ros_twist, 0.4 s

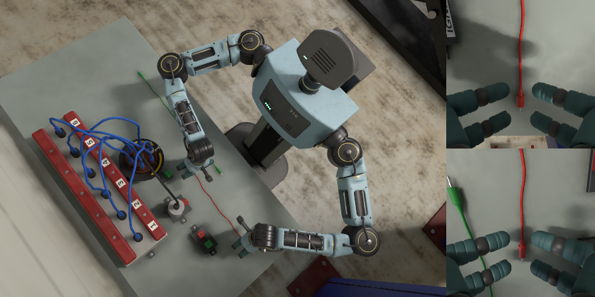R 421 -61 43, 0 0 -100, 99 -13 0, 20, tips 18 -18 109, 19 18 109, -19 18 109, -19 -18 109. L 439 270 45, 0 0 -100, -100 2 0, 21, tips 19 19 109, 19 -18 109, -19 -18 109, -19 18 109. Base. Camera 718 131 1263, -33 -14 -93, -76 63 17

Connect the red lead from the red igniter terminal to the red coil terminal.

right_twist: {linear: {x: 0.004, y: -0.002, z: -0.042}, angular: {x: 0.02, y: -0.02, z: 0.03}}
right_gripper: {position: 0.020}
right_thumb: {thumb_x: 0.000, thumb_y: 0.000, thumb_z: 0.000}
right_index: {index_x: 0.000, index_y: 0.000, index_z: 0.000}
right_middle: {middle_x: 0.000, middle_y: 0.000, middle_z: 0.000}
right_ring: {ring_x: 0.000, ring_y: 0.000, ring_z: 0.000}
left_twist: {linear: {x: 0.000, y: -0.002, z: -0.050}, angular: {x: 0.00, y: 0.00, z: 0.00}}
left_gripper: {position: 0.021}
left_thumb: {thumb_x: 0.000, thumb_y: 0.000, thumb_z: 0.000}
left_index: {index_x: 0.000, index_y: 0.000, index_z: 0.000}
left_middle: {middle_x: 0.000, middle_y: 0.000, middle_z: 0.000}
left_ring: {ring_x: 0.000, ring_y: 0.000, ring_z: 0.000}
cmd_vel: {linear: {x: 0.000, y: 0.000}, angular: {z: 0.000}}
